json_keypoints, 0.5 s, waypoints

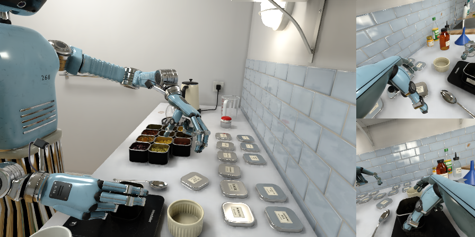R 452 -197 85, 33 75 -57, 94 -31 13, 108, tips 17 23 127, 26 156 128, 7 155 127, -10 63 72, -21 61 63. L 578 19 143, -26 -24 -94, -85 51 10, 108, tips 16 -23 127, 25 -155 128, 7 -156 127, -9 -63 72, -21 -60 63. Camera 640 -619 415, -11 95 -30, 99 13 3
{"right": {"points": [412.2, -286.9, 153.9, 391.5, -177.1, 76.4, 511.9, -216.9, 93.6], "thumb": [16.5, 23.4, 126.6], "index": [25.9, 155.5, 127.5], "middle": [7.1, 155.3, 127.2], "ring": [-9.7, 62.7, 71.5], "little": [-20.5, 60.5, 62.9]}, "left": {"points": [609.0, 48.7, 254.8, 523.7, 52.4, 148.9, 632.8, -13.4, 136.2], "thumb": [16.0, -23.2, 126.7], "index": [25.3, -155.4, 127.5], "middle": [7.0, -155.9, 127.3], "ring": [-9.4, -63.3, 71.6], "little": [-20.6, -60.3, 62.5]}}

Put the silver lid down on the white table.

{"right": {"points": [427.7, -313.9, 247.9, 398.8, -205.7, 170.6, 521.9, -236.3, 187.8], "thumb": [16.4, 23.2, 126.5], "index": [25.7, 156.2, 127.1], "middle": [7.1, 155.1, 127.2], "ring": [-9.2, 62.6, 71.3], "little": [-19.7, 60.6, 62.7]}, "left": {"points": [608.9, 48.7, 254.9, 523.7, 52.4, 149.0, 632.7, -13.3, 136.2], "thumb": [16.1, -22.8, 126.0], "index": [25.3, -154.7, 127.6], "middle": [7.0, -155.7, 127.3], "ring": [-9.5, -63.2, 71.5], "little": [-19.9, -60.4, 62.7]}}
